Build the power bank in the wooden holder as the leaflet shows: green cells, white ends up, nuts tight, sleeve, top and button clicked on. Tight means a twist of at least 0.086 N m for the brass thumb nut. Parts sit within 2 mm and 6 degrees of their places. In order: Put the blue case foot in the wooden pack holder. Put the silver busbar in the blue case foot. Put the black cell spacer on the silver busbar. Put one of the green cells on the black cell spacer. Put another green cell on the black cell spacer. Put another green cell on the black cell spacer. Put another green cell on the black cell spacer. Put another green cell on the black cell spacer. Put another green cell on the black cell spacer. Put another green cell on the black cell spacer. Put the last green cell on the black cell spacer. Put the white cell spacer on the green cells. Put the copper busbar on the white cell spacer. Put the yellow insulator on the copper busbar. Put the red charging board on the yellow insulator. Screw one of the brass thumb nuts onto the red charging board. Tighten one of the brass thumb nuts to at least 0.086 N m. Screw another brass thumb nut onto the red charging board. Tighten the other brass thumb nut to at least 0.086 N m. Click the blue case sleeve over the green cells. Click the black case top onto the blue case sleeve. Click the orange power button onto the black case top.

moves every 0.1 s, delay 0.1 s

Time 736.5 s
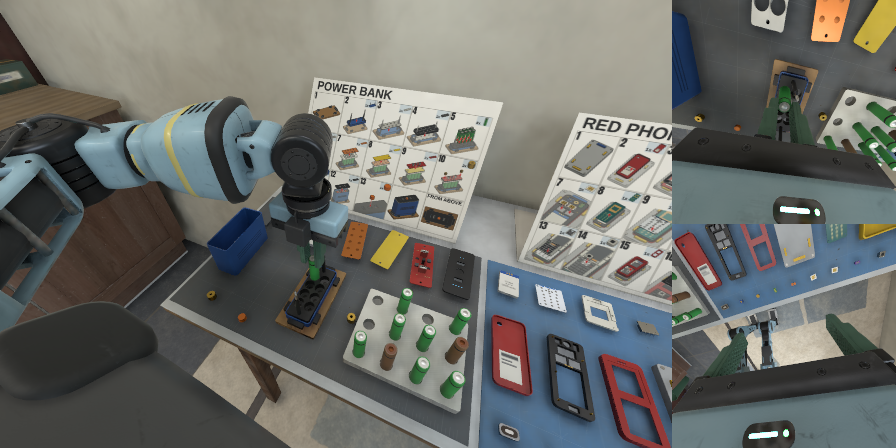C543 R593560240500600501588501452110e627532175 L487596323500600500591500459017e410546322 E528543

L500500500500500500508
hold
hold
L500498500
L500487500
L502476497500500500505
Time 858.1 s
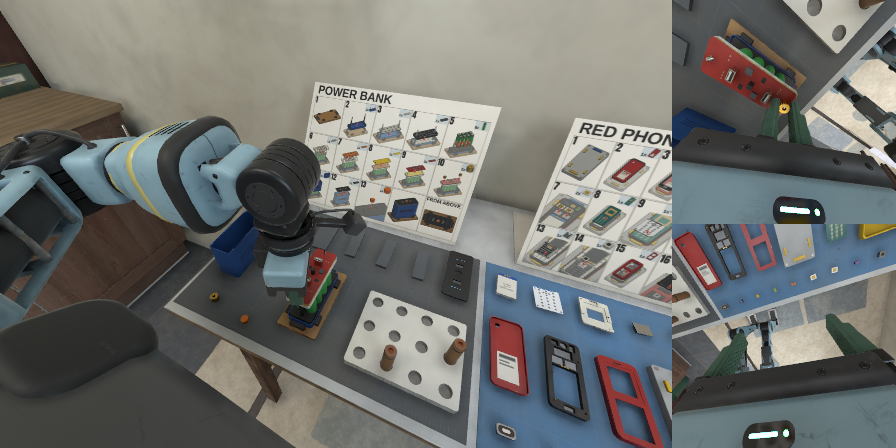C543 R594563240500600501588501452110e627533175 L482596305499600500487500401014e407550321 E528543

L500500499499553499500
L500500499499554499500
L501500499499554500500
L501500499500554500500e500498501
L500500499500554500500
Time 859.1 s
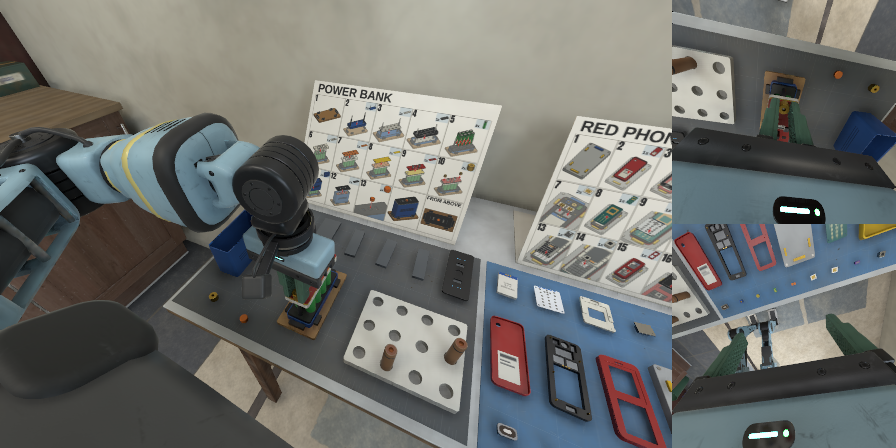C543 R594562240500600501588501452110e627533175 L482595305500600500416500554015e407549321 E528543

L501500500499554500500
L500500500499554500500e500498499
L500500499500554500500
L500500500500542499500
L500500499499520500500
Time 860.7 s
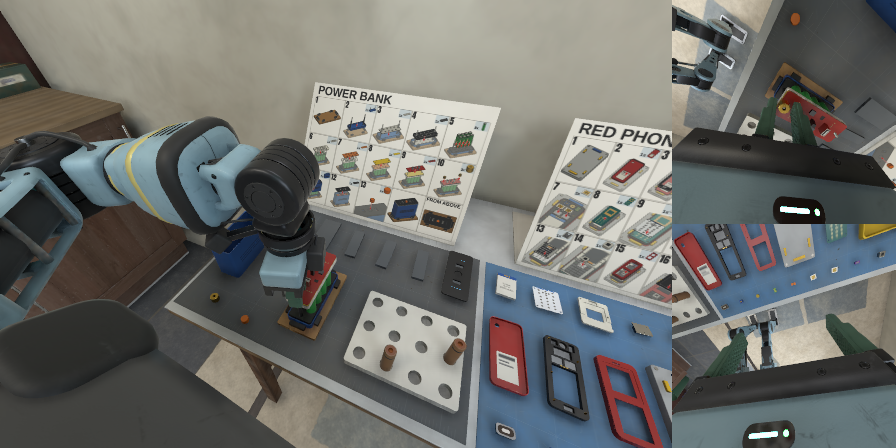C543 R594563240500600501588501452110e627533175 L482595305500600500509500600021e407550321 E528543

L499488500500484500500
L497495501500472500500
L495498502500460500500e495494498
L492500502500454500500
L490501502500453500500
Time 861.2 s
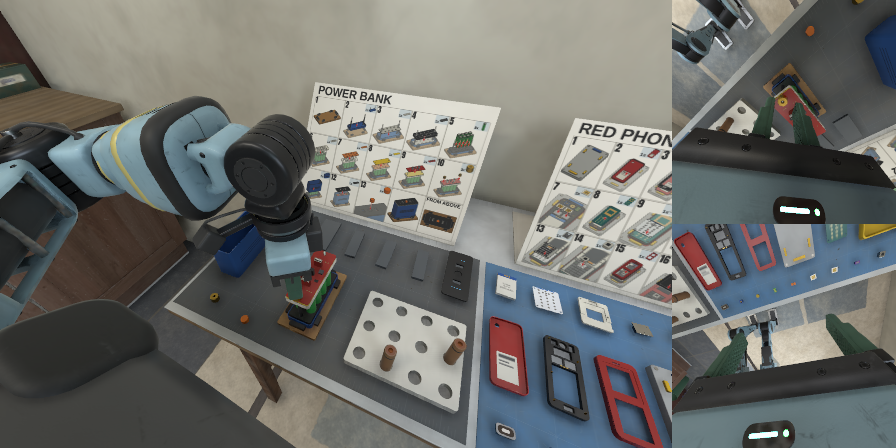C543 R594563240500600501588501452110e627533175 L481589306500600500470500595026e406547320 E528543

L488502503501453500500
L486504504501452500500
L484505504500452500500e484499492
L482505505500451500500e479497490
L480505505500452500500
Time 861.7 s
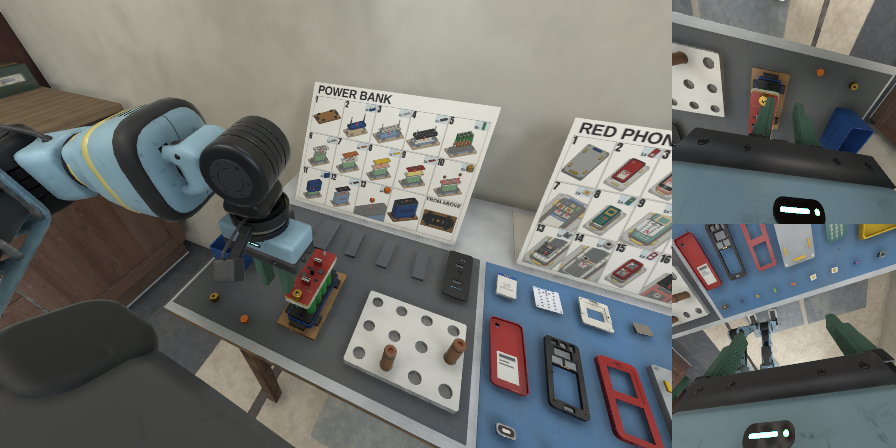C543 R594562240500600501588501452110e627533175 L474591307500600500406500535026e398547317 E528543

L478507506500452500500
L477509506500453501500
L478508506500454501500
L479507505500455500500
L479507505500455500500
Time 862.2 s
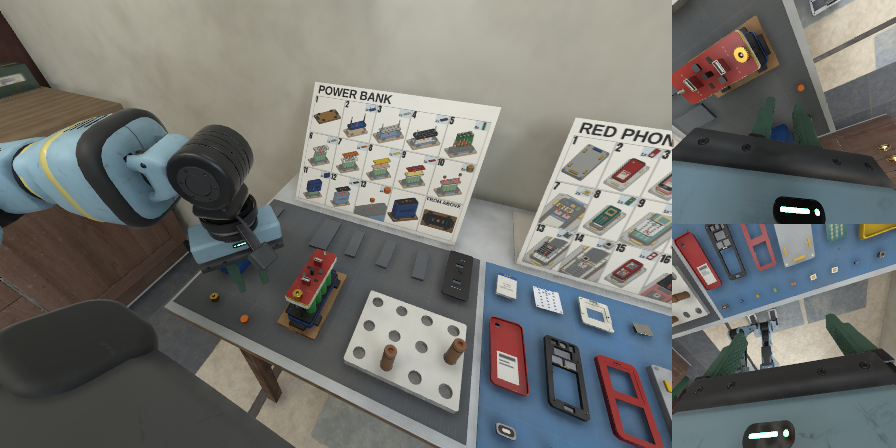C543 R594563240500600501588501452110e627533175 L462595311500600500414500448026e386548310 E528543

L479507506500454500500
L479508506501453500500
L480508505501453501500
L481509504500452501500
L483508505500452500500
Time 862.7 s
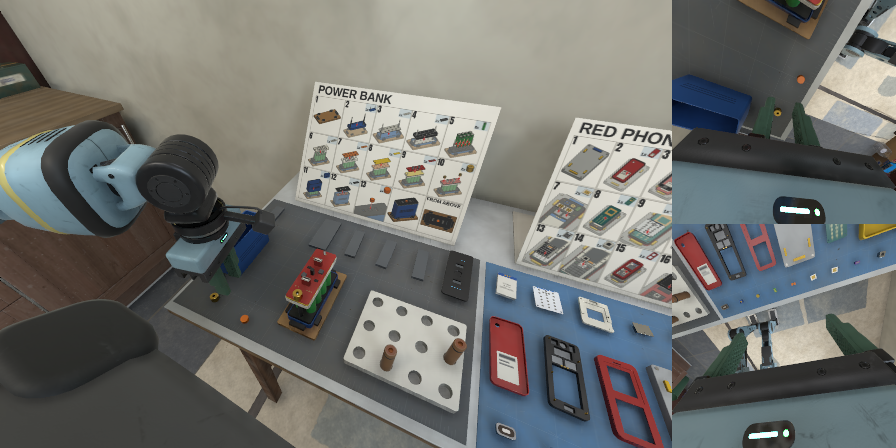C543 R594563240500600501588501452110e627533175 L451599314500600500485500401026e375548301 E528543

L484508504500452500500
L486507503500452500500
L488507503501452500500
L490507503501452500500
L491507502500452500500
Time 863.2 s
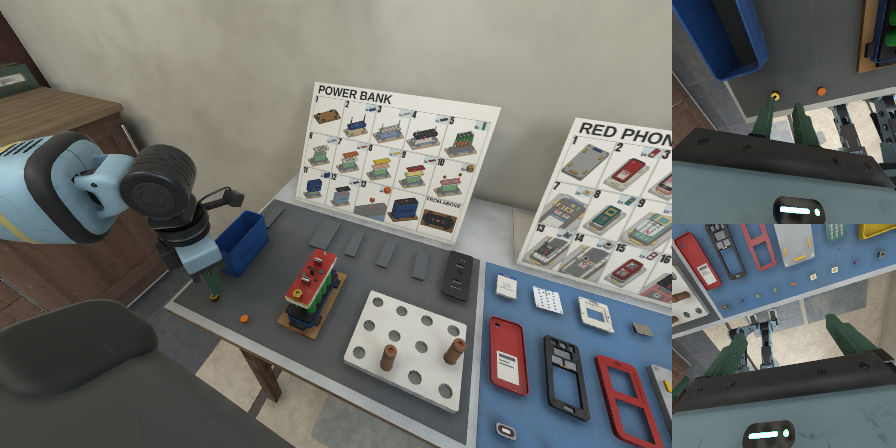C543 R594563240500600501588501452110e627533175 L443603316500600500569500428026e369547294 E528543

L493508502500459500500
L494509502500472500500
L496508501500485500500
L498504500
L500501500500499500500
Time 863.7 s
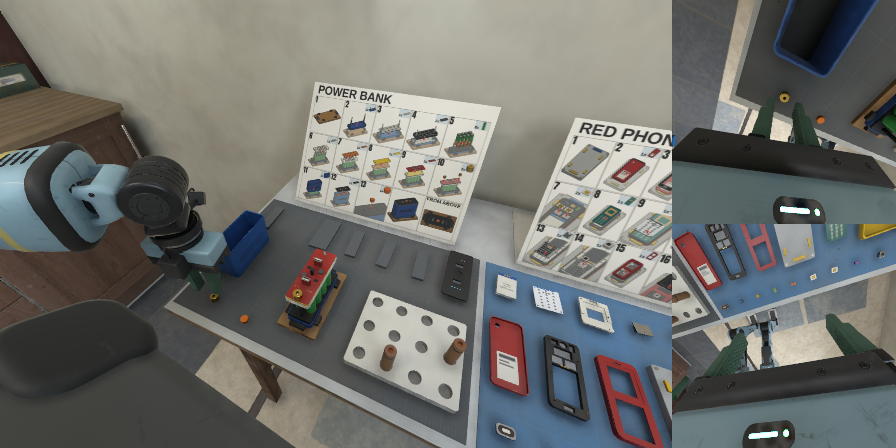C543 R594563240500600501588501452110e627533175 L439607317500600500598500483026e367547291 E528543

L500500500
hold
L500503500
L501509499
L501512499
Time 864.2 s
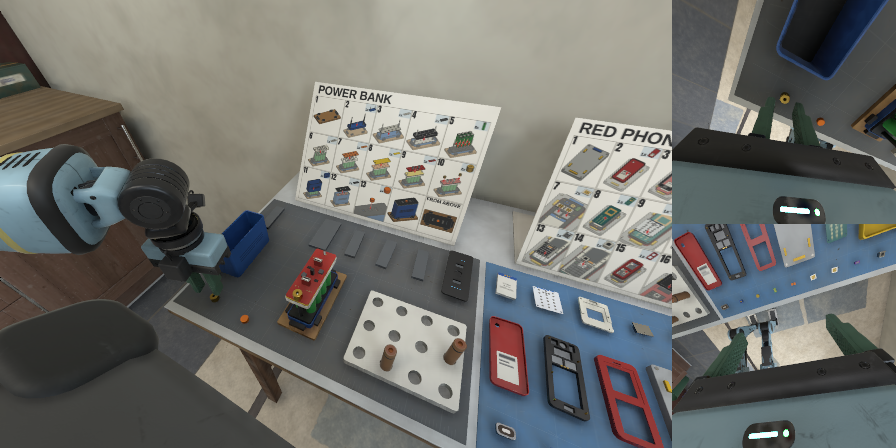C543 R594563240500600501588501452110e627533175 L439609317500600500599500484026e367547291 E528543

L500512499
L500511499
L500508500
L500504500
hold
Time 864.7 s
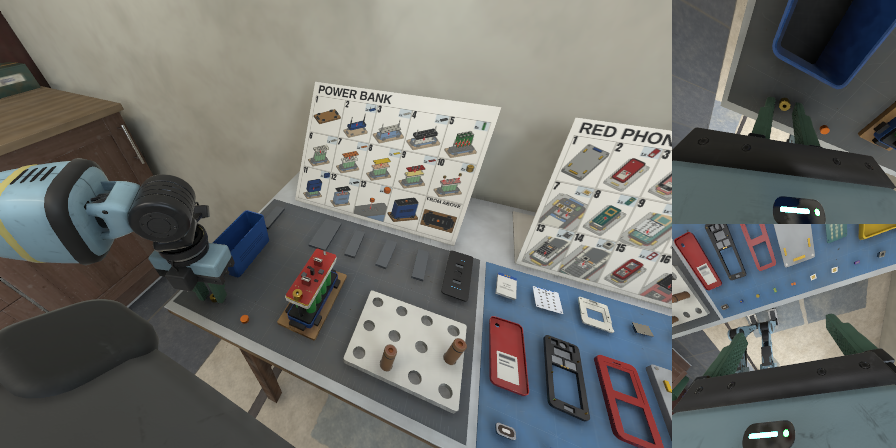C543 R594563240500600501588501452110e627533175 L439614317500600500599500484026e367548292 E528543

L500500500
L500500500500500500482
hold
hold
hold
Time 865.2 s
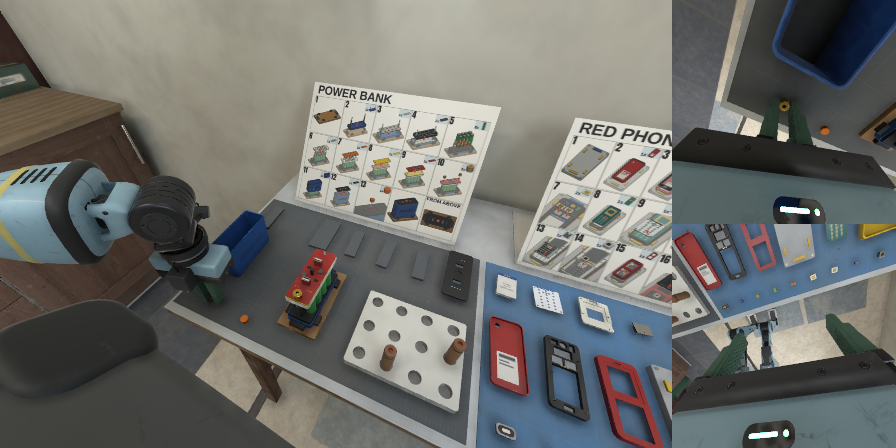C543 R594563240500600501588501452110e627533175 L439615317500600500599500484014e367548292 E528543

L500499500
L501494500
L502488501
L508479502500498500500
L515472504500496500500
L526471506500493501500
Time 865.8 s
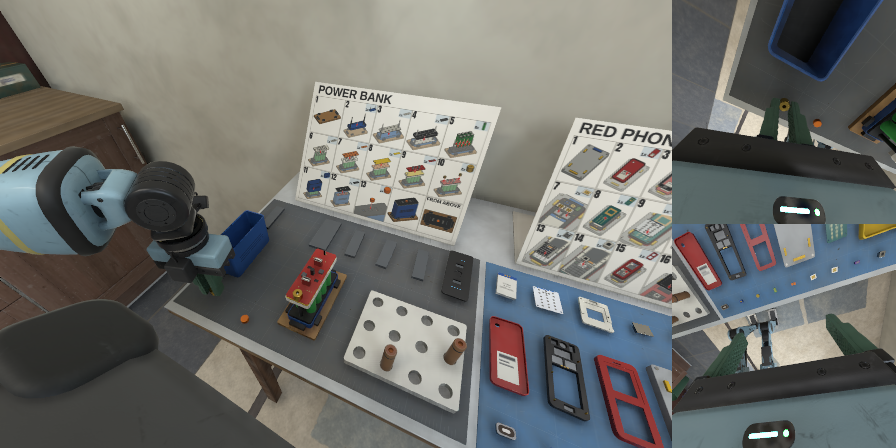C543 R594563240500600501588501452110e627533175 L442608317500600500599500486014e368548292 E528543

L534473508500489501500
L542478509500488500500
L546483510500487500500e540505535
L548487510500487500500e544503533
L548488511501487500500e545503529
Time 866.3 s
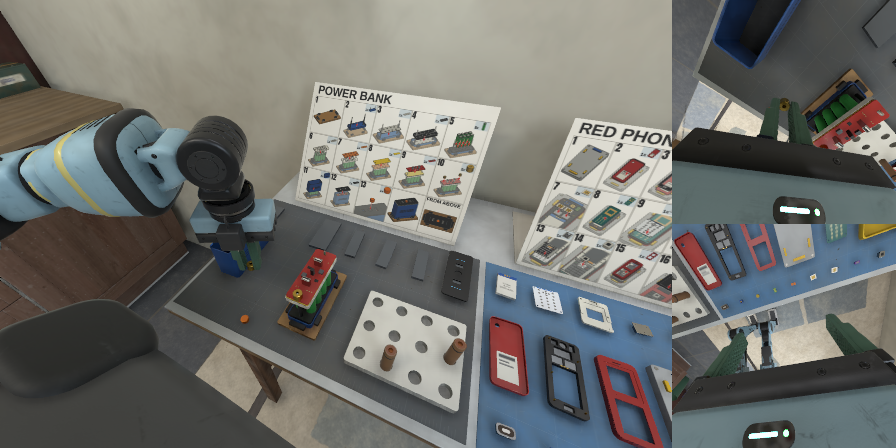C543 R594563240500600501588501452110e627533175 L462595322500600500600500507014e384552309 E528543

L548490510501487500500e548502526
L546490510501487500500e546499521
L541491509500488500500
L535492508500490499500
L525495505501493499500
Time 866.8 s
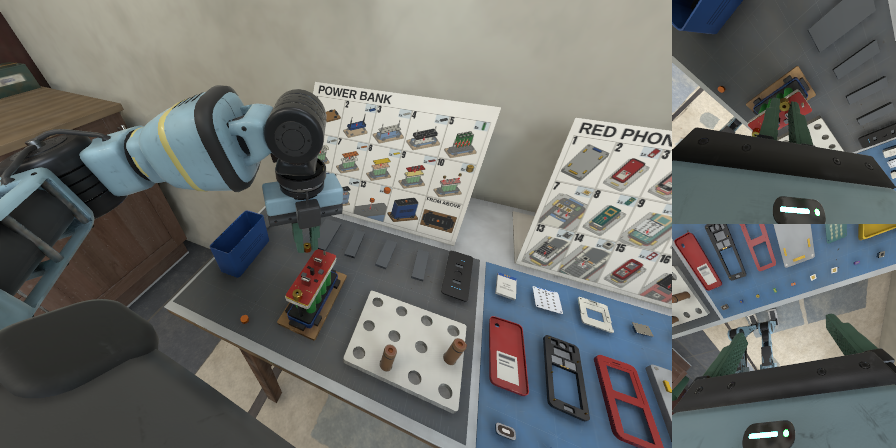C543 R594563240500600501588501452110e627533175 L486590327499600499595501530014e410552322 E528543

L514497503501496500500
L506499501
hold
L500500500500500499500
hold
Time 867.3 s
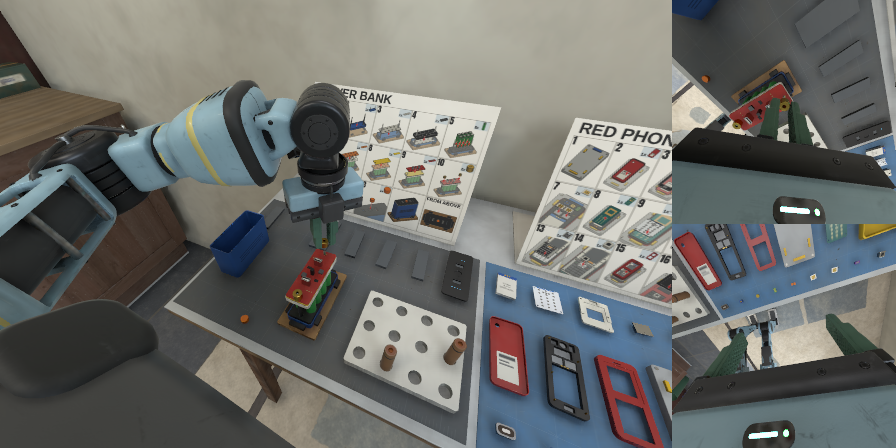C543 R594563240500600501588501452110e627533175 L492588328500600500594500535014e417551323 E528543

hold
L500505500
L499509500
L499510500
L500508500
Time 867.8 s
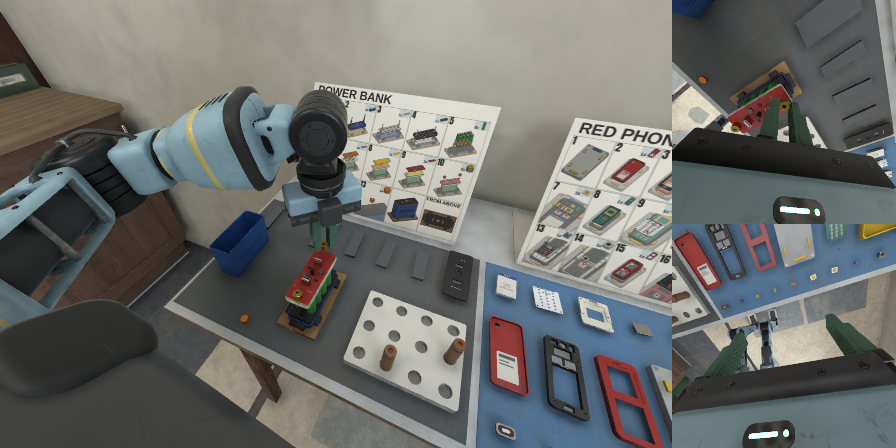C543 R594563240500600501588501452110e627533175 L492591328500600500594500535014e417552323 E528543

L500507500
L500508500
L500510500
L500511499
hold
